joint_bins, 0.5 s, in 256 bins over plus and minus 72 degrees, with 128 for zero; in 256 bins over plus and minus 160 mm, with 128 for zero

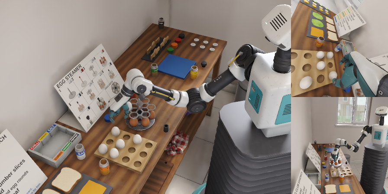R joints 34 12 92 21 -88 -12, 589 -274 152, -1 0 -100, 96 26 -1, 34, tips 15 13 124, 15 80 125, 7 44 74, -10 40 66, -21 39 59. Torso joints 325. Base. Camera 684 818 1268, -15 -73 -67, -98 21 -1

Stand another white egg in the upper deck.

136 107 109 107 139 126 89 128 128 128 128 128 128 128 128 128 128 128 128 128 128 128 128 128 128 128
